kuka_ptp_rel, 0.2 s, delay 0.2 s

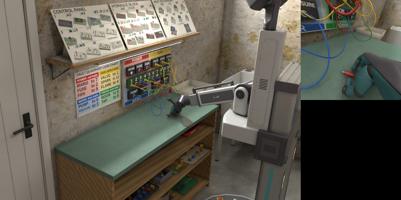R joints 15 66 57 -38 -30 98, 661 -203 4, 48 15 -86, 25 -97 -2, 11, tips 18 26 104, 18 68 105, 6 36 87, -8 31 78, -18 32 70. Torso joints 688. Base. Camera -382 1827 1027, 48 -80 -37, -85 -52 2

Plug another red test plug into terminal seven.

PTP_REL {A1 -0.12, A2 -0.42, A3 2.3, A4 -0.56, A5 0.25, A6 0.70}
GRIP(2.5)
SET_thumb({thumb_x -0.1, thumb_y 3.1, thumb_z 0.2})
SET_index({index_x 0.4, index_y -3.1, index_z -1.3})
